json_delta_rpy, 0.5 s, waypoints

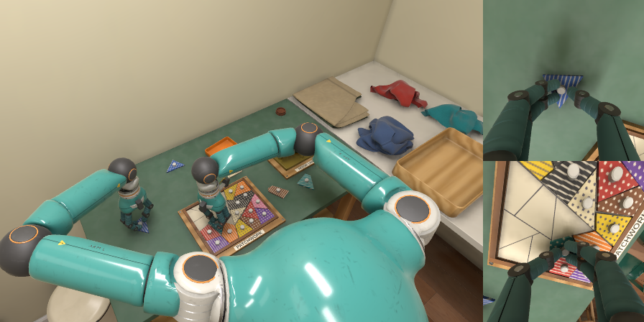R 379 143 38, -4 -4 -100, -76 -65 6, 3, tips 0 -11 144, 12 9 146, -12 10 146. L 461 373 23, -3 4 -100, 54 -84 -5, 10, tips 0 14 145, 12 -13 147, -12 -13 147. Base. Camera -152 219 882, 65 -20 -73, -30 -95 -1

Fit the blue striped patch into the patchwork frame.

{"right": {"position": {"x": -3.0, "y": -0.2, "z": -3.7}, "grip": 0.00, "thumb": {"thumb_x": 0.0, "thumb_y": 4.8, "thumb_z": -2.0}, "index": {"index_x": 0.0, "index_y": -3.5, "index_z": -0.9}, "middle": {"middle_x": 0.0, "middle_y": -2.0, "middle_z": -1.0}}, "left": {"position": {"x": -0.1, "y": 0.8, "z": -1.0}, "rotation": {"roll": 0.1, "pitch": 0.0, "yaw": 0.0}, "grip": 0.00, "thumb": {"thumb_x": 0.0, "thumb_y": -8.7, "thumb_z": -2.9}, "index": {"index_x": 0.0, "index_y": 6.7, "index_z": -2.7}, "middle": {"middle_x": 0.0, "middle_y": 6.9, "middle_z": -2.9}}, "base": {"forward": 0.1, "left": -0.2, "turn_left": 0.0}}
